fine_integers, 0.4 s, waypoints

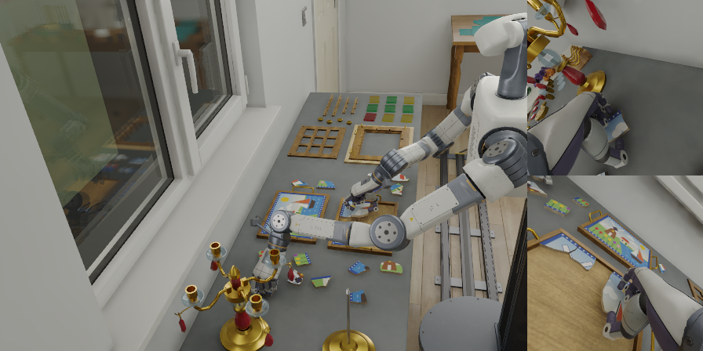R 458 -70 22, 0 6 -100, 100 2 0, 29, tips 16 18 107, 16 78 108, 6 45 63, -11 43 56, -22 42 51. L 706 339 2, 0 0 -100, -34 -94 0, 33, tips 16 -14 109, 15 -80 110, 6 -43 74, -10 -40 66, -21 -39 60. Base. Camera 313 1415 1126, 27 -81 -53, -96 -26 -9
45791,-7006,2217,-21646,-22153,-677,2854,1591,1792,10748,1597,7815,10803,636,4477,6287,-1060,4272,5595,-2238,4225,5098,70576,33857,248,-30914,5489,-47,3300,1590,-1372,10870,1531,-8006,10982,632,-4338,7406,-988,-3983,6577,-2138,-3877,5954,0,0,0

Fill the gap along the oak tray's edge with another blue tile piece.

45699,-6967,1916,-21647,-22153,-678,1369,1551,2959,10350,1785,6493,10387,633,4480,6324,-1078,4284,5576,-2197,4229,5089,70579,33840,354,-30912,5486,-49,2565,1590,-1873,10670,1631,-7506,10782,634,-4345,7376,-991,-3982,6577,-2064,-3889,5911,-3,-1,-3
